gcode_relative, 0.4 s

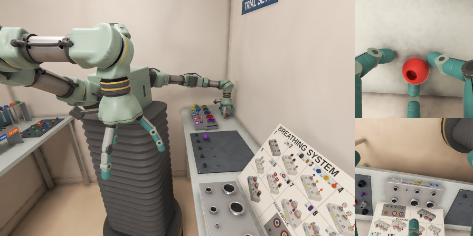R 329 -462 337, 0 0 -100, 0 100 0, 142, tips 0 -82 147, 71 41 147, -71 41 147. L 489 625 13, 0 0 -100, -81 58 0, 48, tips 0 29 147, 33 -19 147, -25 -15 146. Base. Camera 578 -784 583, -31 87 -39, 95 31 -5

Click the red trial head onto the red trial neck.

T2 G91 G1 X-0.8 Y5.9 Z0.5 A0.0 B0.0 C0.0 S47.1
